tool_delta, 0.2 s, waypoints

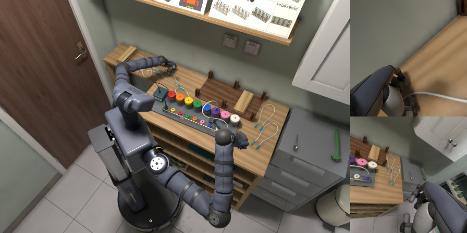R 254 977 521, 0 100 0, 86 0 51, 15, tips 17 26 107, 17 68 108, 6 44 74, -10 40 66, -22 39 60. L -58 1329 1393, 0 100 0, -59 0 -81, 15, tips 17 -25 107, 18 -68 108, 7 -43 74, -10 -40 66, -22 -39 60. Base. Camera 2204, -2 81 58, 100 3 0

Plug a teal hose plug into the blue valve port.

R500500500t500500500i500500500m500500500r500500500l500500499 L500500478500500500499t500501500i500500500m500500500r500500499l500500500 B500500500
